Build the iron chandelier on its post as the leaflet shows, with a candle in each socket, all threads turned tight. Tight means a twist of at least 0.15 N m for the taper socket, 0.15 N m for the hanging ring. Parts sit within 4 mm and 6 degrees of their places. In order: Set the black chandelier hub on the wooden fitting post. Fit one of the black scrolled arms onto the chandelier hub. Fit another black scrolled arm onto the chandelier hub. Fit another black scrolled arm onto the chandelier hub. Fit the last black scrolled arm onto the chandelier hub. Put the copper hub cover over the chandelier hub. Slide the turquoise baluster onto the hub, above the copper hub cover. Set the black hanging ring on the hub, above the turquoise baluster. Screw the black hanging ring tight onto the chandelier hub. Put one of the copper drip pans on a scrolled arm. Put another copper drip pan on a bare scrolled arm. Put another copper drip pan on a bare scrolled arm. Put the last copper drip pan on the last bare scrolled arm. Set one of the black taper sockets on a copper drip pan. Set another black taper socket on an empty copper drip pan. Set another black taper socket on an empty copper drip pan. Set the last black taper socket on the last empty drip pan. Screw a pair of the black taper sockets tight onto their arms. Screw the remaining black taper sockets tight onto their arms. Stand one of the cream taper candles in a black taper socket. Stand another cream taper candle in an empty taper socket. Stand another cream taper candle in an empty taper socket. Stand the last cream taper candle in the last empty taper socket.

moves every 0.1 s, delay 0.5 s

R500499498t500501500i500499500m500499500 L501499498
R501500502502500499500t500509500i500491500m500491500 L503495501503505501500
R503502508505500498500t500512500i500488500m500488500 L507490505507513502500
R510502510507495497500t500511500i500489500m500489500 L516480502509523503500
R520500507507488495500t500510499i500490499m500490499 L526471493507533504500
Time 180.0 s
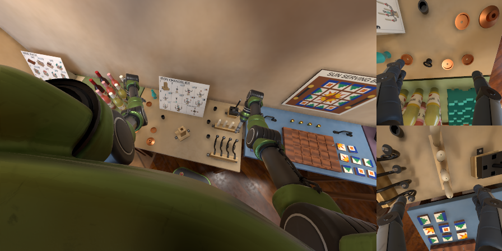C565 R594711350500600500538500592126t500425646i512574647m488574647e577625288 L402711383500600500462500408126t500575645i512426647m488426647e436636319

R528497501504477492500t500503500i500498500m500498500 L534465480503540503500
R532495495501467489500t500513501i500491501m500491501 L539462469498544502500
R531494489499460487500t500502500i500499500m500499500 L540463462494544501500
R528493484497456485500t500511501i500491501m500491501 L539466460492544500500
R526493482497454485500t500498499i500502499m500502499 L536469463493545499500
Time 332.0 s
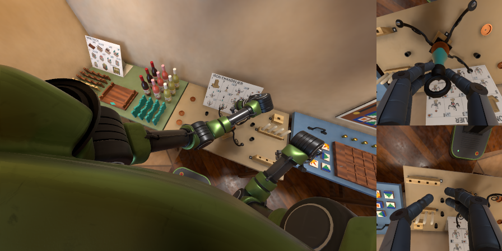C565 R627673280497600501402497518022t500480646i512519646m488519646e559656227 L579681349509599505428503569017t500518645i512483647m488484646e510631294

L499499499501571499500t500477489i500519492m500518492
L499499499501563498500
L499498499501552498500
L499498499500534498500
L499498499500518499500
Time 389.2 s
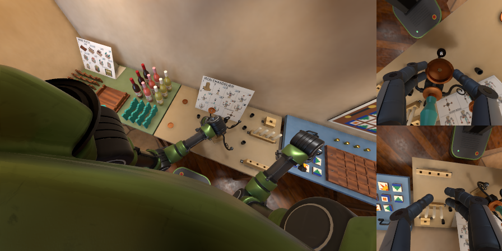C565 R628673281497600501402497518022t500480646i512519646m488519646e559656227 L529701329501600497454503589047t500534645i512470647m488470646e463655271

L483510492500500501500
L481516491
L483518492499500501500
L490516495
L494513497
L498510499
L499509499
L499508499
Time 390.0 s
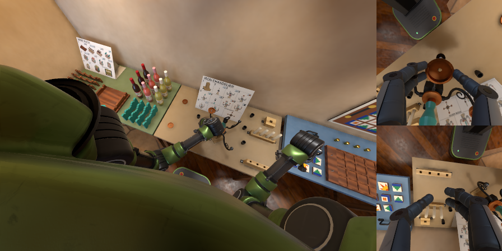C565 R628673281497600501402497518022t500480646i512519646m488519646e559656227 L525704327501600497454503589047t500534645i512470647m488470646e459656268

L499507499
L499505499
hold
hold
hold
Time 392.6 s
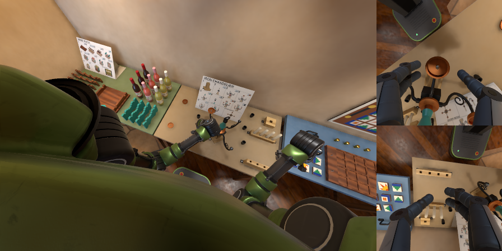C565 R628673281497600501402497518022t500480646i512519646m488519646e559656227 L520703328501600496451504587071t500545645i512457647m488456646e457656267

L445539532501486500500
L447542531501486501500
L448544531501487501500
L449546530501488501500
L449547529501489500500
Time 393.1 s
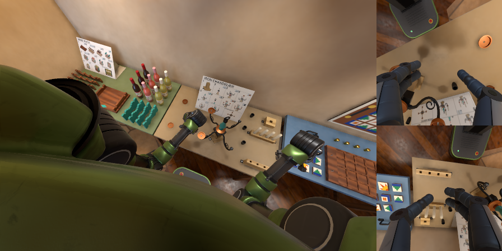C565 R628673281497600501402497518022t500480646i512519646m488519646e560656227 L498709342502600496434504575071t500545645i512457647m488456646e453656265

L451547529501490500500
L455545527501492500500
L461540523502494500500
L471530517
L483518509
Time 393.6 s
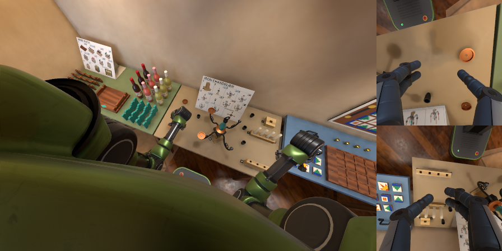C565 R628673281497600501402497518022t500480646i512519646m488519646e559656227 L477726355502600496421504562071t500545645i512457647m488456646e455656269

L492508504501499501500
L497502500
hold
hold
hold
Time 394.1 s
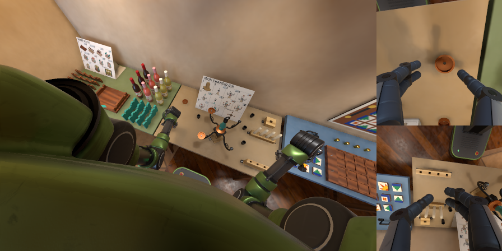C565 R628673280497600501402497518022t500480646i512519646m488519646e560656227 L461743365503600498416504554071t500545645i512457647m488456646e457655278

hold
hold
L501507502
L502514503
L502519503
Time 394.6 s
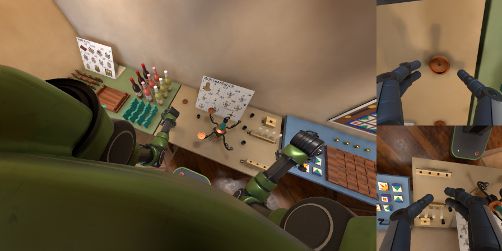C565 R628673281497600501402497518022t500480646i512519646m488519646e559656227 L460744365503600498415503553071t500545645i512457647m488456646e457655279

L501521501
L500519501
L500517499
L499511499
hold
hold
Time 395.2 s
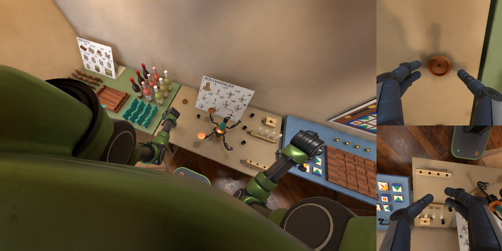C565 R628673281497600501402497518022t500480646i512519646m488519646e559656227 L460749366503600498415503553071t500545645i512457647m488456646e458654283

hold
hold
Lt500494500i500505499m500505500
hold
Li500505500m500505500
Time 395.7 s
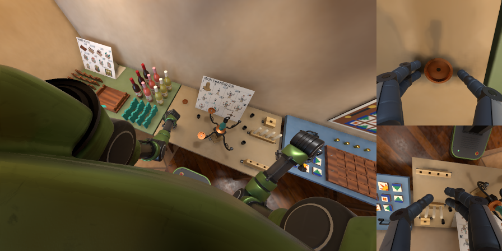C565 R628673280497600501402497518022t500480646i512519646m488519646e559656227 L460754367503600498415503553071t500545645i512457647m488456646e458653285

Lt500495500i500505500m500505500
Lt500495500i500505500m500505500
Lt500495500i500505500m500505500
Lt500495500i500505500m500505500
Lt500496500i500505500m500505500
Lt500495500i500505500m500505500
Lt500499500i500500501m500501500
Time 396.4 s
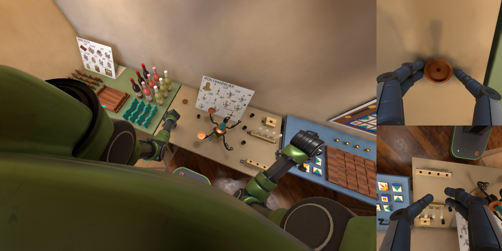C565 R628673280497600501402497518022t500480646i512519646m488519646e559656227 L460754367503600498415503553059t500538645i512463646m488462646e458653285

L500500499t500494499i500503499m500503499
Lt500489498i500507499m500507499
Lt500486497i500510498m500510498
hold
Lt500487497i500511498m500511498
hold
L500493499500501499500
L500482499500502499500
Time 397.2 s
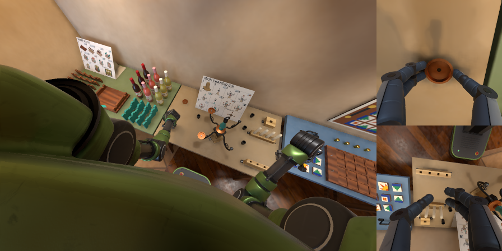C565 R628673281497600501402497518022t500480646i512519646m488519646e559656227 L460754367502600498415503553048t500533645i512468646m488467646e458653285

L505468495500506500500
L513456489500513500500
L523450481500519500500
L531448475500523500500
L538449472500526500500
L543452470500528500500
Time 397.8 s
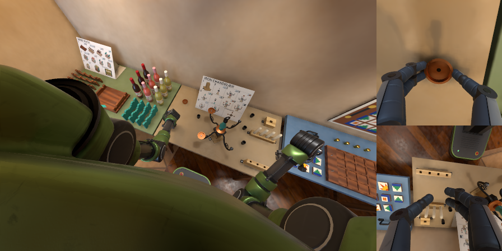C565 R628673280497600501402497518022t500480646i512519646m488519646e559656226 L460751366503600498416504555047t500532645i512468646m488467646e457654282

L546455469500529499500
L548458468500530499500
L549461468499530499500
L551462468499530500500
L553464467499530500500
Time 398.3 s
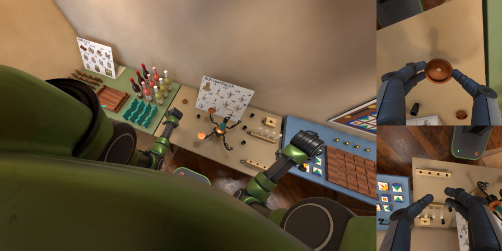C565 R628673281497600501402497518022t500480646i512519646m488519646e559656227 L471731359502600498435503576047t500532645i512468646m488467646e454656265

L554466467500531499500
L555469467499531499500
L556471468499530499500
L558473468499530499500
L559475467499529499500
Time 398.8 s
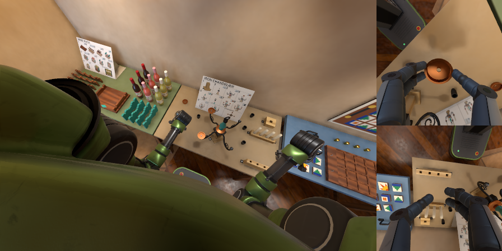C565 R628673281497600501402497518022t500480646i512519646m488519646e560656227 L491715346500600497471503596047t500532645i512468646m488467646e449656258

L560478467500529499500
L561480467500528499500
L562483467499527499500
L563487467499526500500
L563491467499524500500
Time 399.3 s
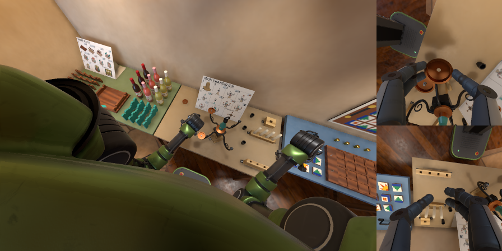C565 R628673281497600501402497518022t500480646i512519646m488519646e560656227 L514702333499600497513503599047t500532645i512468646m488467646e449656261

L563494467500523499500
L563498467500521499500
L563502466499520499500
L562507467499517499500
L560511468499515499500
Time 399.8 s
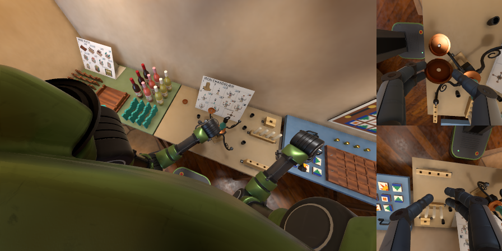C565 R628673281497600501402497518022t500480646i512519646m488519646e559656227 L539695320498600497550503587047t500532645i512468646m488467646e458656267

L554513471500512499500
L546513476500510499500
R498499499 L533511482
hold
hold
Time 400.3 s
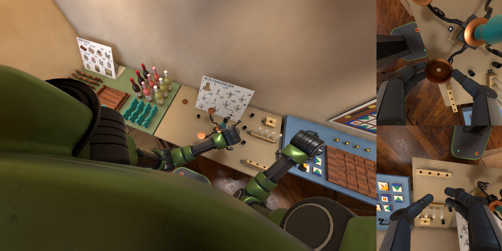C565 R628673281497600501402497518022t500480646i512519646m488519646e559656227 L565696307497600498572504569047t500532645i512468646m488467646e474653271

hold
hold
hold
hold
hold
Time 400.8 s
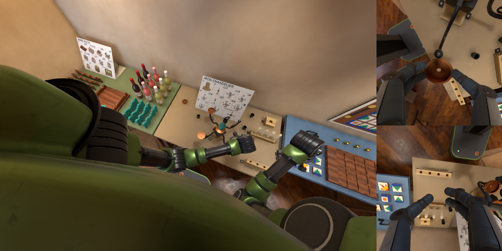C565 R627673281497600501402497518022t500480646i512519646m488519646e559656227 L580701300497600498579504561047t500532645i512468646m488467646e483651272

hold
hold
hold
hold
hold
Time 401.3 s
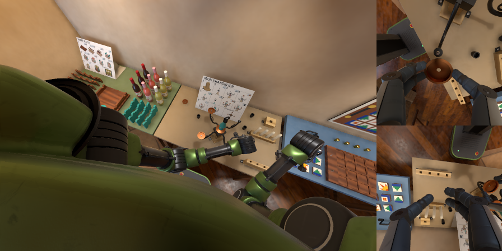C565 R627673281497600501402497518022t500480646i512519646m488519646e559656227 L580701299497600498579503561047t500532645i512468646m488467646e483651271

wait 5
L491504505
L485509510
L482515512
L485518511500500501500
L490516507
L494513503
L497509500
L498508499
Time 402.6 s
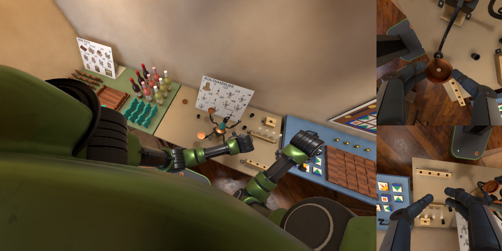C565 R627673281497600501402497518022t500480646i512519646m488519646e559656227 L577703302497600498579503561047t500532645i512468646m488467646e481652272

L499508499
L499507499
L499505500
hold
hold
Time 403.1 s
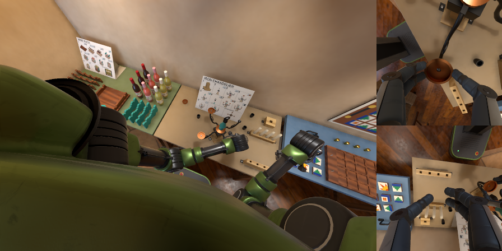C565 R627673281497600501402497518022t500480646i512519646m488519646e559656227 L575709304496600498579504561047t500532645i512468646m488467646e479652272

hold
hold
Lt500494499i500506499m500506499
Lt500499500i500501500m500501500
Lt500502500i500498500m500498500
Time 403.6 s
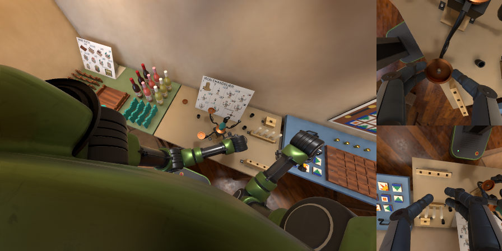C565 R627673281497600501402497518022t500480646i512519646m488519646e559656227 L575711304496600498579504561047t500532645i512468646m488467646e479652272

Lt500502500i500497500m500497500
Lt500503500i500496500m500496500
Lt500508500i500492500m500492500
Lt500510500i500491500m500491500
Lm500493500
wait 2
L498493499t500501501
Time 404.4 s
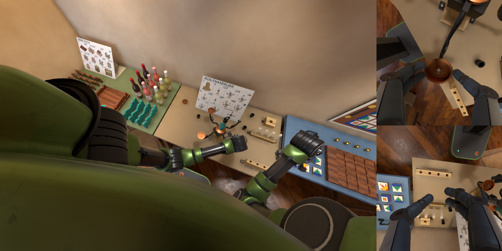C565 R627673281497600501402497518022t500480646i512519646m488519646e559656227 L575711304496600498579504561056t500537645i512464647m488463647e479652272

L498482499
L492469502500498500500
L483458506500494500500
L468456513500489500500
L454461521500486500500
L443472527500484500500
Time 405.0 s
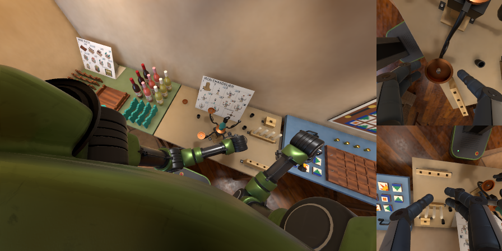C565 R627673281497600501402497518022t500480646i512519646m488519646e559656227 L575710304496600498579504561071t500545645i512457647m488456647e479652272

L438482531500483500500
L436491534500482500500
L435498535500482501500
L436504536500482501500
L437510537500482501500
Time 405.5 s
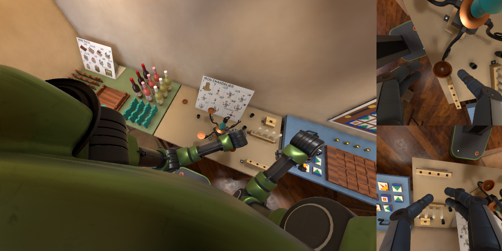C565 R627673281497600501402497518022t500480646i512519646m488519646e559656227 L565695309497600498571504570072t500545646i512457647m488456647e471654271

L438515537501482500500
L439518538501482500500
L440522537501483501500
L442524538501483501500
L443528537501484501500
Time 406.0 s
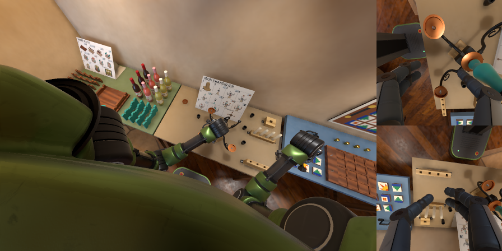C565 R628673281497600501402497518022t500480646i512519646m488519646e559656227 L539693323498600496552504586072t500545646i512457647m488456647e457656267

L444531537501484500500
L445533537501484500500
L447536537501485501500
L448538536501486501500
L450541536501487501500
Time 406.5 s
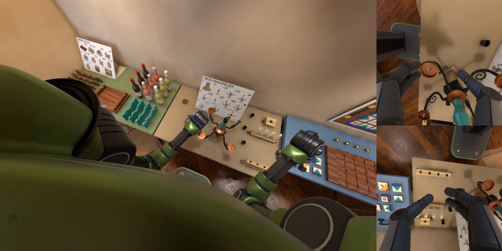C565 R628673281497600501402497518022t500480646i512519646m488519646e559656227 L515701338499600496529504596072t500545646i512457647m488456647e451656262

L452543536501487500500
L454545535501488500500
L455547533501489500500
L458549532501491501500
L463547528501492501500
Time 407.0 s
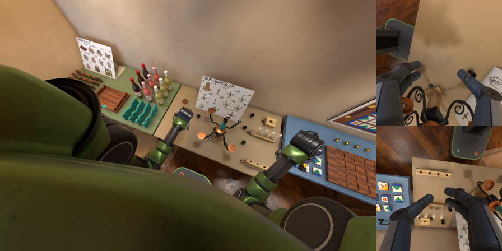C565 R628673281497600501402497518022t500480646i512519646m488519646e559656227 L494715354500600496508504600072t500545646i512457647m488456647e452656262

L470541523501494501500
L479530515
L488517508501498500500
hold
hold
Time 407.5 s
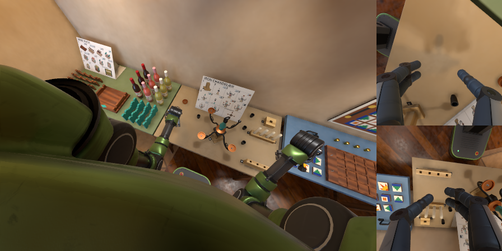C565 R628673281497600501402497518022t500480646i512519646m488519646e559656227 L475734368501600496492504600072t500545646i512457647m488456647e456656273

L499500500
hold
hold
hold
hold
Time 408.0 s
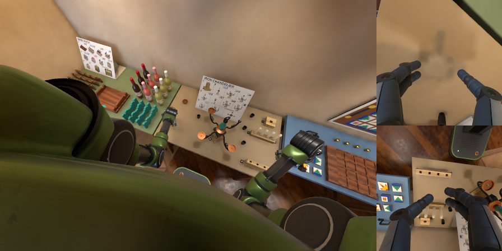C565 R628673280497600501402497518022t500480646i512519646m488519646e559656226 L469744373501600496487504599072t500545646i512457647m488456647e456655278

hold
L501500499
hold
hold
L500499499
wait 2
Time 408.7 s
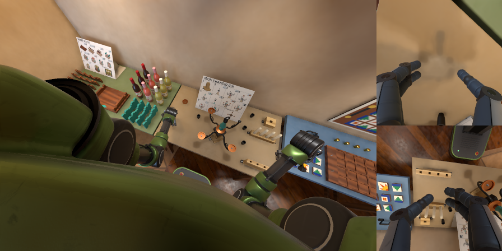C565 R628673280497600501402497518022t500480646i512519646m488519646e559656227 L469744373501600497487503599072t500545646i512457647m488456647e456655278

hold
B505500500
B514500500
B524500500
B533500500
B542500500
B548500500
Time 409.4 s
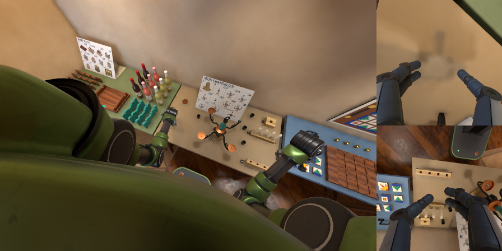C565 R628673281497600501402497518022t500480646i512519646m488519646e560656227 L469744373501600497487503599072t500545646i512457647m488456647e456655279

B551500500
B553500500
B553501501
B551501501
B547500500
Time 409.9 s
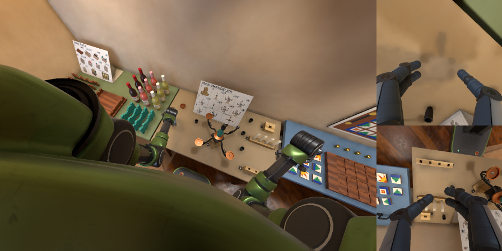C565 R628673281497600501402497518022t500480646i512519646m488519646e560656227 L469744373501600497487503599072t500545646i512457647m488456647e456655279

B542500500
B535500500
B526500500
B517500500
hold
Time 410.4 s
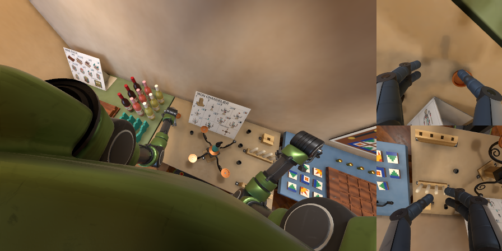C565 R627673280497600501402497518022t500480646i512519646m488519646e559656226 L469744372501600497487504599072t500545646i512457647m488456647e456655278

hold
hold
hold
hold
hold
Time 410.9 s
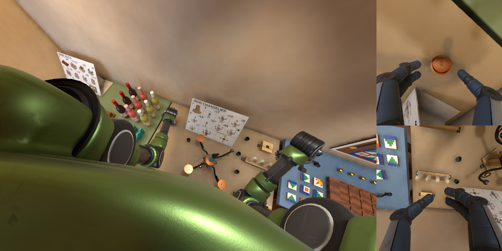C565 R627673279497600501402497518022t500480646i512519646m488519646e558656224 L468744371501600496487504599072t500545646i512457647m488456647e455655276

hold
hold
hold
hold
hold
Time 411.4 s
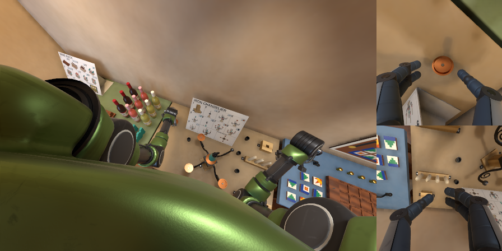C565 R628673281497600501402497518022t500480646i512519646m488519646e560656227 L469744373501600497487503599072t500545646i512457647m488456647e456655279

hold
hold
hold
hold
hold
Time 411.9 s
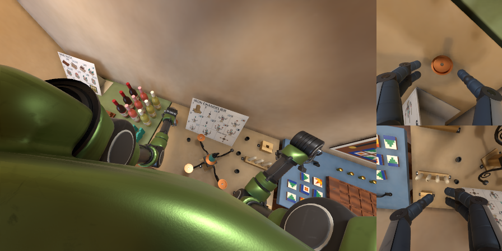C565 R628673280497600501402497518022t500480646i512519646m488519646e559656227 L469744373501600497487503599072t500545646i512457647m488456647e456655279

hold
hold
L501506502
L502513505
L503519505
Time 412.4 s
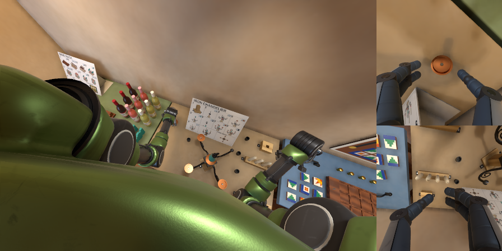C565 R628673280497600501402497518022t500480646i512519646m488519646e559656226 L469744373501600497487503599072t500545646i512457647m488456647e456655278

L502521503
L501520500
L500517499
hold
L499505499
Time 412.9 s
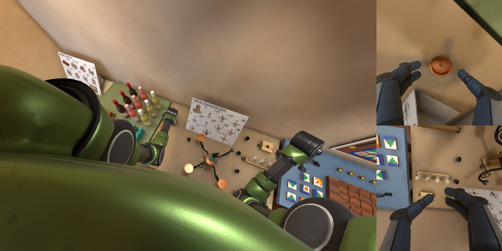C565 R628673280497600501402497518022t500480646i512519646m488519646e559656227 L469747374501600496487504599072t500545646i512457647m488456647e457654282

hold
hold
hold
Lt500496500i500505500m500505500
hold
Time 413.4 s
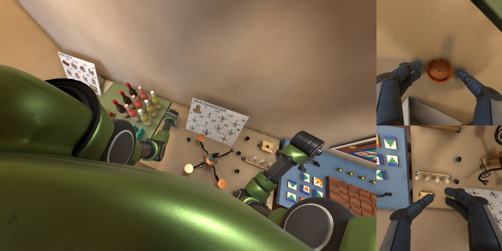C565 R628673280497600501402497518022t500480646i512519646m488519646e559656227 L470754374501600497487503599072t500545646i512457647m488456647e458653285

L500500499i500505500m500505500
Lt500495500i500505500m500505500
Li500505500m500505500
Lt500495500i500505500m500505500
Lt500495500i500505500m500505500
Lt500495500i500505500m500505500
Lt500495500i500505500m500505500
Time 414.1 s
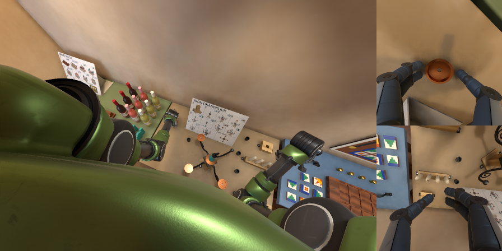C565 R628673280497600501402497518022t500480646i512519646m488519646e559656227 L470754374501600497487503599065t500543646i512461647m488461647e458654285

Lt500495500i500505500m500505500
Lt500498500i500501500m500505500
Lt500498500i500501500m500501500
Lt500492499i500505499m500505499
Lt500487497i500509498m500508498
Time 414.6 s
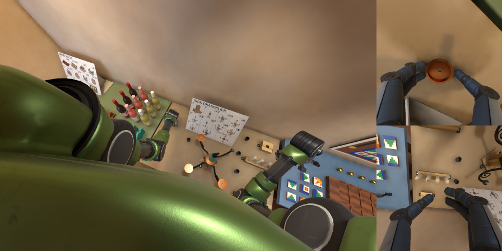C565 R628673280497600501402497518022t500480646i512519646m488519646e559656227 L470754374501600497487503599053t500538646i512468647m488468647e458654285

Lt500485497i500511498m500510498
Li500511498m500511498
L500493499i500512497
L500481499500501500500
L505466494500504500500
L513453487500507500500
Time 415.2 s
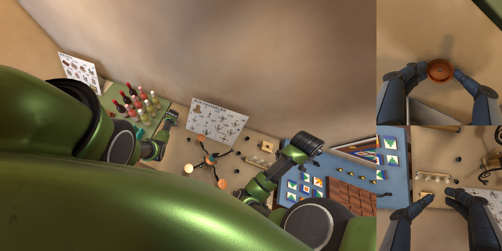C565 R628673280497600501402497518022t500480646i512519646m488519646e559656227 L470754374501600497487503599048t500535645i512470647m488470647e458654285

L523446477500511500500
L532445470500514500500
L538447465500516500500
L542450462500516500500
L545453461499517500500
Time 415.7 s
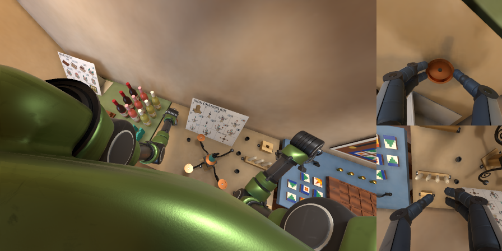C565 R628673280497600501402497518022t500480646i512519646m488519646e559656226 L471745373500600497491503600047t500535645i512470646m488471647e457655279

L547456461499517499500
L549459461499518499500
L550461460499518499500
L552463460499518500500
L554465460499518500500
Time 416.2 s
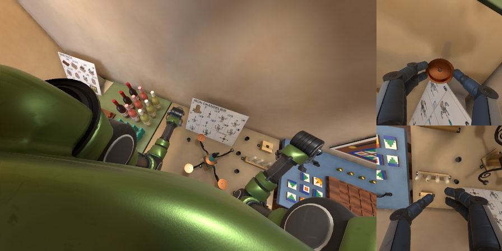C565 R628673281497600501402497518022t500480646i512519646m488519646e559656227 L486724360499600498512503599047t500535645i512470646m488471647e453656264

L555468460500517499500
L556470460500517499500
L558473459499517499500
L559476459499517499500
L560479459499516499500
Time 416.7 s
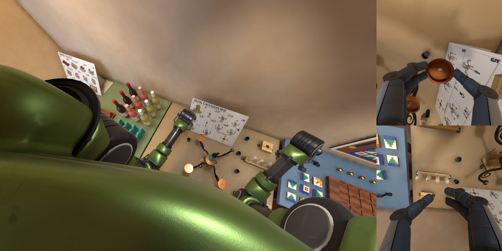C565 R628673281497600501402497518022t500480646i512519646m488519646e559656227 L507708344498600497536503593047t500535645i512470646m488471647e450656260

L561483459499515499500
L562487459499515500500
L563491459499514500500
L564496459500513500500
L563501459500512499500
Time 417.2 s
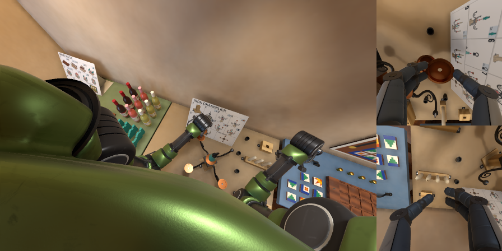C565 R628673281497600501402497518022t500480646i512519646m488519646e559656227 L531698328498600498557503582047t500535645i512470646m488471647e453656264

L562506459499511499500
L560510460499509499500
L555513464499507499500
L547514469500505499500
L534511478500504499500
